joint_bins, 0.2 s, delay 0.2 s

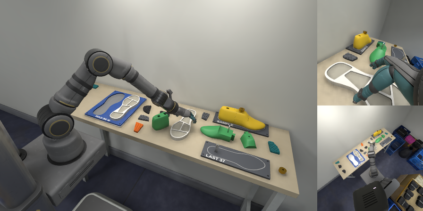R joints 26 40 -14 98 79 -8 -14, 506 -363 49, 52 0 -86, -1 -100 0, 81, tips 13 -9 104, 17 86 105, 3 88 105. Torso joints 508. Base. Camera -259 -559 662, 75 35 -57, 43 -90 1

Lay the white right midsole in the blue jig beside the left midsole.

136 131 140 129 102 118 151 255 128 128 128 128 128 128 128 128 128 128 128 128 128
